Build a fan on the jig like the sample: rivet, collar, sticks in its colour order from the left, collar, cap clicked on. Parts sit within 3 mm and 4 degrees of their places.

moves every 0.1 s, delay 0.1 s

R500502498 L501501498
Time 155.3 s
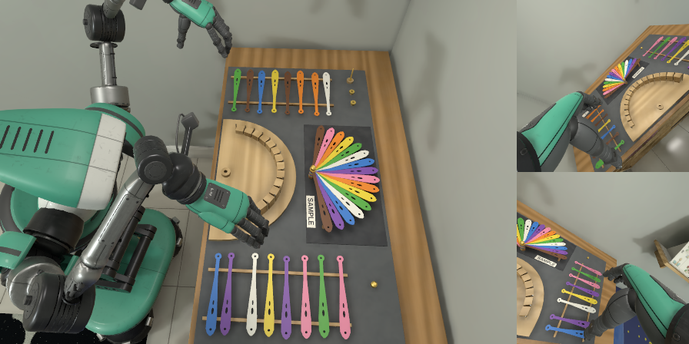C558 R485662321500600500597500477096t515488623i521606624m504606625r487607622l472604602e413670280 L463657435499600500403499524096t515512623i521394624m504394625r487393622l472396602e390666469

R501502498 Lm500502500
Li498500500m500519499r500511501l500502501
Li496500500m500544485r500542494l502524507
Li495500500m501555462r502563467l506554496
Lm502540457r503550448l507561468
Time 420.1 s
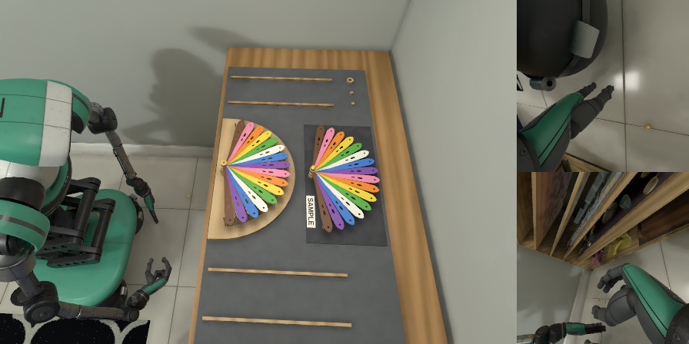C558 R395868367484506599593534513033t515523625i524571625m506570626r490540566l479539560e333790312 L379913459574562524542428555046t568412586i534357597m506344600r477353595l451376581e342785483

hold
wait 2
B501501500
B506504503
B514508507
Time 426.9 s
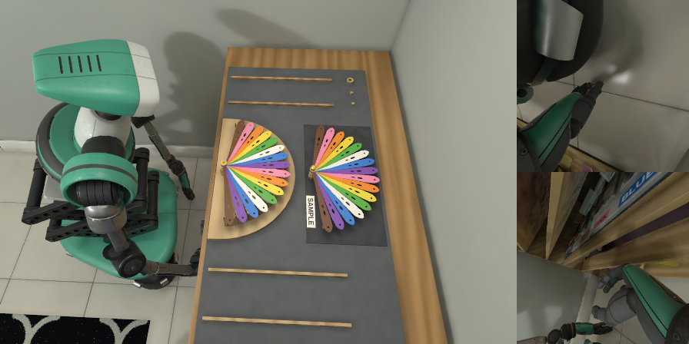C558 R444868410468506595590534528033t515523625i524571625m506570626r490540566l479539560e392790345 L415922497569562537532428562030t556396574i527356595m504346599r482355597l460379587e373792500

L502488499i500501501m500502503
L499490500i500500501m500501501
L499493500i500499500
Lm500499500
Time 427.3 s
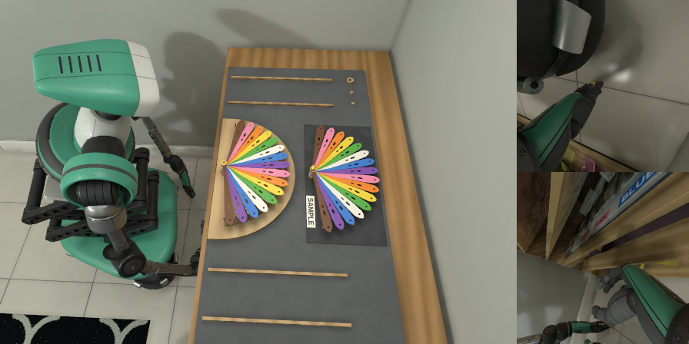C558 R444868410468506595590534528033t515523625i524571625m506570626r490540566l479539560e392790345 L415918497570562537532428561029t556396574i526357597m504347602r482355597l460379587e372789508

L501498499
hold
L500499500
hold
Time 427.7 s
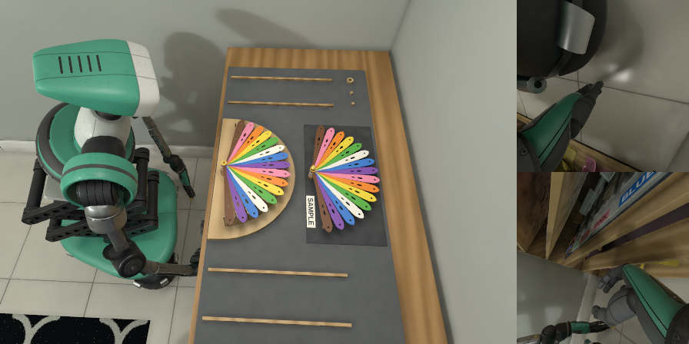C558 R444868411468506595590534528033t515523625i524571625m506570626r490540566l479539560e392790345 L415918497570562537532428561029t556396574i526357597m504346602r482355597l460379587e372789508

hold
hold
hold
hold
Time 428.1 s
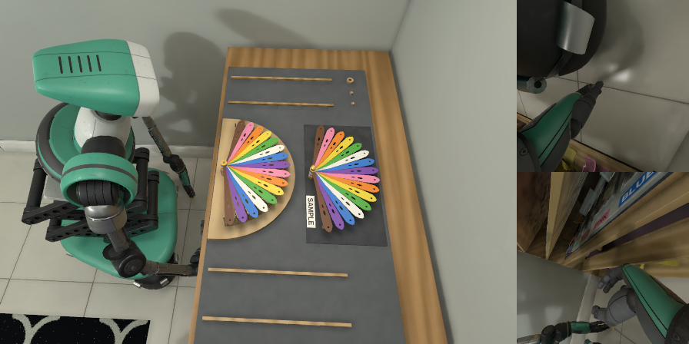C558 R444868411468506595590534528033t515523625i524571625m506570626r490540566l479539560e392790345 L415918497570562537532428561029t556396574i526357597m504346602r482355597l460379587e372789508

hold
hold
hold
hold
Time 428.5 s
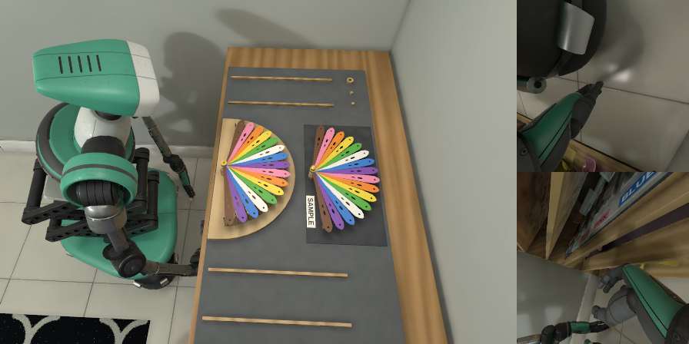C558 R444868410468506595590534528033t515523625i524571625m506570626r490540566l479539560e392790345 L415918497570562537532428561029t556396574i526357597m504346602r482355597l460379587e372789508

hold
hold
hold
hold
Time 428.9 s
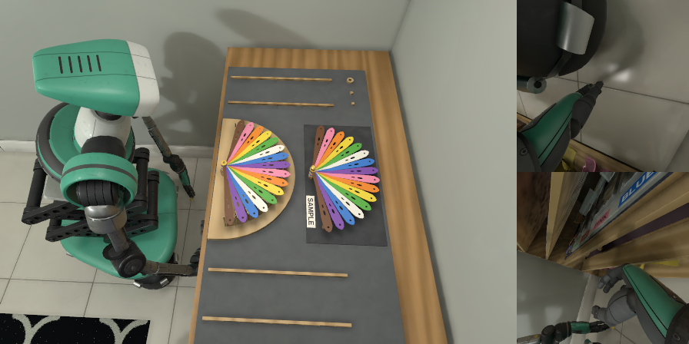C558 R444868410468506595590534528033t515523625i524571625m506570626r490540566l479539560e392790345 L415918497570562537532428561029t556396574i526357597m504346602r482355597l460379587e372789508

hold
Lt503502502i502499499m500500499
Lt504505504i505498497m501499498r499499499l498497496
Lt508510508i507498497m501497496r497498498l495497496
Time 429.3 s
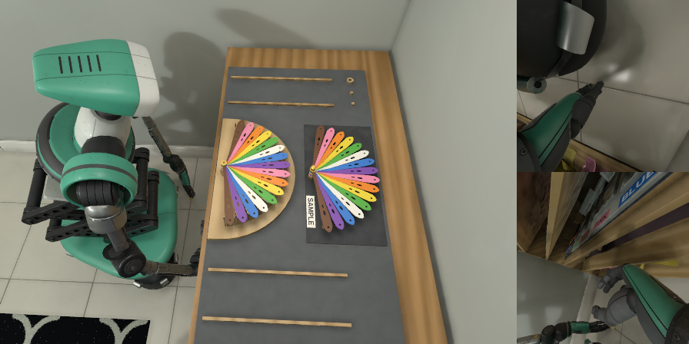C558 R444868410468506595590534528033t515523625i524571625m506570626r490540566l479539560e392790345 L415918497570562537532428561032t559398576i529356596m504346601r482355597l460378587e372789508

Lt509511508i506498497m501497496r496497497l493498496
Lt507511509r496498497l493499497
Lt506507505l495500498
Lt499502503
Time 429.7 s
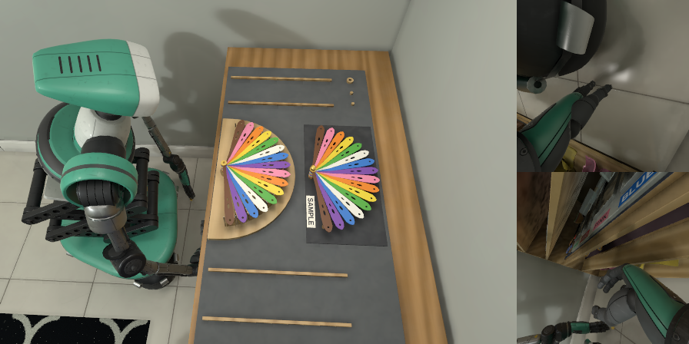C558 R444868410468506595590534528033t515523625i524571625m506570626r490540566l479539560e392790345 L415918497570562537532428561047t567411586i535354593m505344598r477353595l452376582e372789508

Lt501501500m500499500
L500499500t500500499
L502496500t500500499
L503492499t501501500
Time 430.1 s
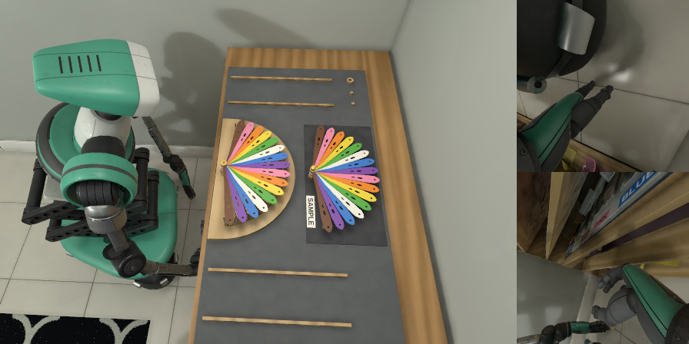C558 R444868410468506595590534528033t515523625i524571625m506570626r490540566l479539560e392790345 L415917497570562537532428561048t567411586i535354593m505343597r477353595l451378585e372789509

L504488498
L503488497
L503489498
L502492498t501501500
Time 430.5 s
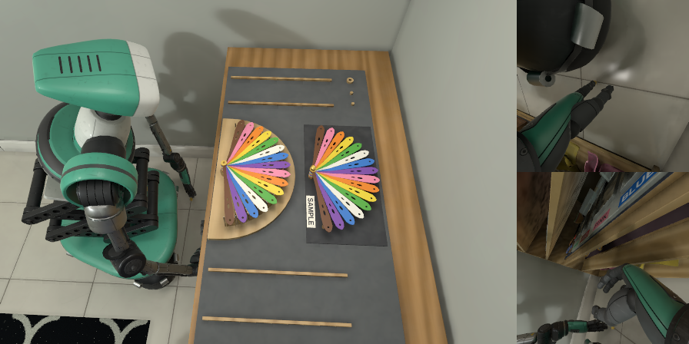C558 R444868410468506595590534528033t515523625i524571625m506570626r490540566l479539560e392790345 L416913496570562536532428561048t568412586i535354593m505343597r477353595l451378585e373786515

hold
hold
hold
L500501499
L500503499500501501500
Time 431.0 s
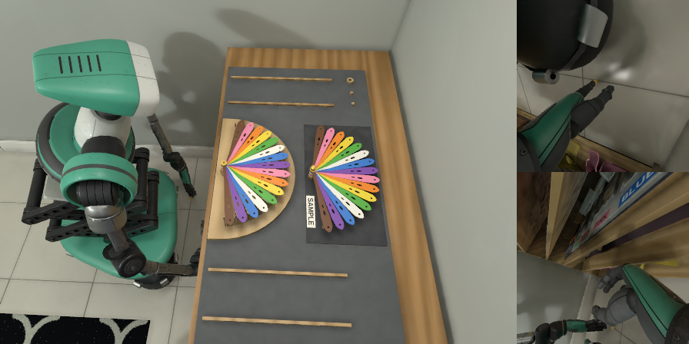C558 R444868411468506595590534528033t515523625i524571625m506570626r490540566l479539560e392790345 L417912496570562537532428561049t569413586i535354593m505343597r477353595l451378585e373786516

L501506497501501501500
L503508496502500501500
L503510495502500501500
L503510495501500502500
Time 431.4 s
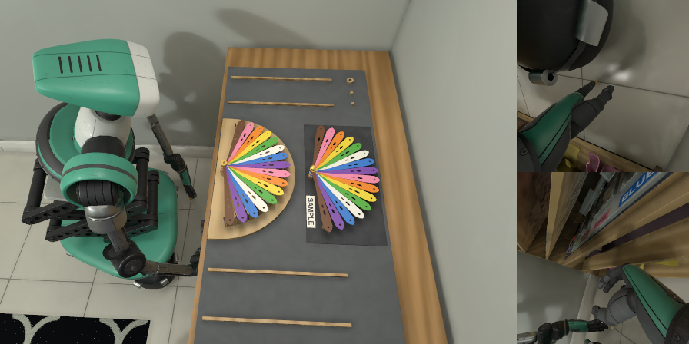C558 R444868411468506595590534528033t515523625i524571625m506570626r490540566l479539560e392790345 L417914495569562537533427560049t569413586i535354593m505343597r477353595l451378585e376788512

L502511495501500502500
L503510496
L502507497501500501500
L502504498
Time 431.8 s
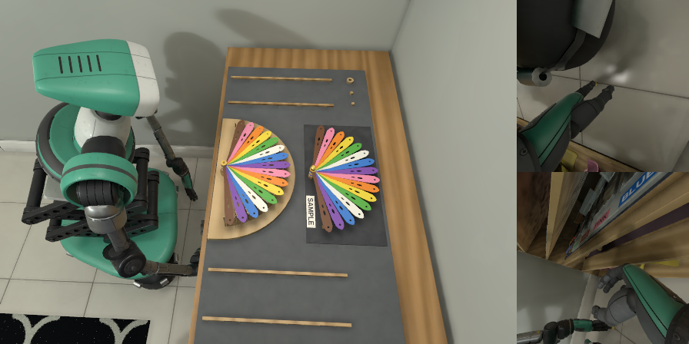C558 R444868410468506595590534528033t515523625i524571625m506570626r490540566l479539560e392790345 L418919493568563538535427559049t569413586i535354593m505343597r477353595l451378585e378790505

hold
hold
hold
L499500501
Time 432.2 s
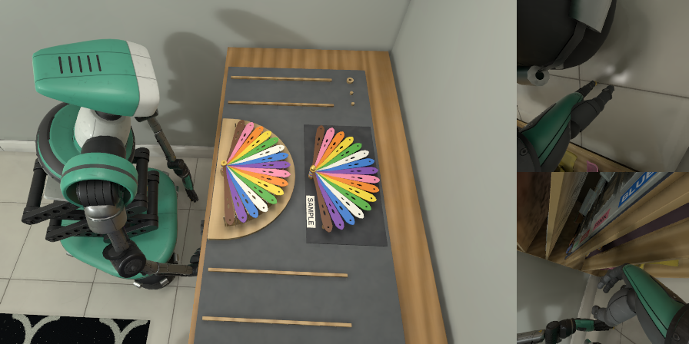C558 R444868410468506595590534528033t515523625i524571625m506570626r490540566l479539560e392790345 L419920493568563538535427558049t569413586i535354593m505343597r477353595l451378585e379791504

L499501501
L498501501
L498501501
L499502501
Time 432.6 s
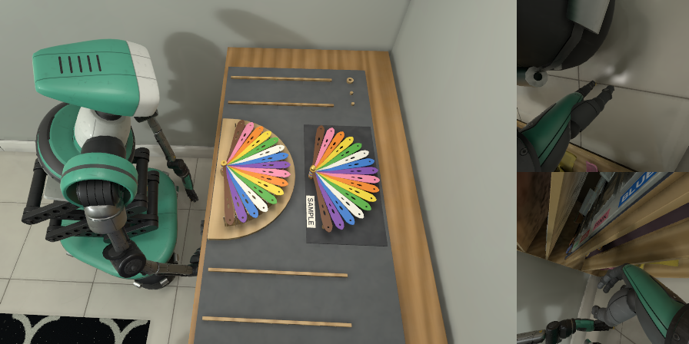C558 R444868410468506595590534528033t515523625i524571625m506570626r490540566l479539560e392790345 L418920493568563538535427558049t569413586i535354593m505343597r477353595l451378585e378791504

L500503500
L501504500
L501506500
L501507500
